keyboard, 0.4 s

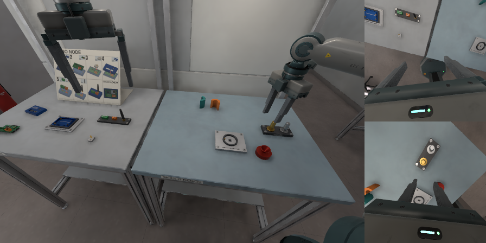R 371 385 471, -1 100 -1, 29 -1 -96, 55. L -218 196 376, 0 100 0, 97 0 25, 128. Camera 518, 0 67 75, 100 0 0

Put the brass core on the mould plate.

R> d43 f32 w26 e20 x9
